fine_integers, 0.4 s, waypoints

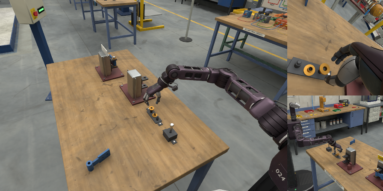R 429 -526 70, 0 5 -100, 100 -6 0, 36, tips 13 15 104, 20 64 105, 5 64 105, -9 34 56, -18 32 50. Base. Camera 637 127 681, -18 -75 -64, -98 21 3
42862,-52577,7036,-22634,-21246,-569,3633,1285,1497,10416,1954,6366,10523,518,6413,10494,-855,3393,5564,-1764,3247,5027,0,0,0

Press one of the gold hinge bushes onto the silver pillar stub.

43320,-51900,3988,-22764,-21181,-653,3615,1295,1478,10417,1953,6385,10525,515,6432,10499,-860,3398,5567,-1737,3245,5036,-1,-15,3
